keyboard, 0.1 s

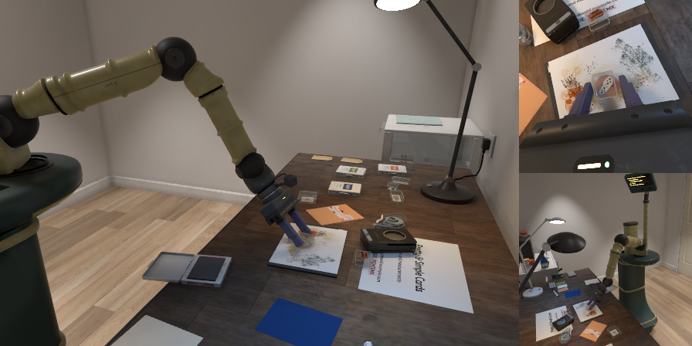R 106 463 840, 59 75 -31, -46 0 -89, 48. Camera 1239, 0 33 94, 100 1 0

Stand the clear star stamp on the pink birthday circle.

> a1 r9 w1 z12
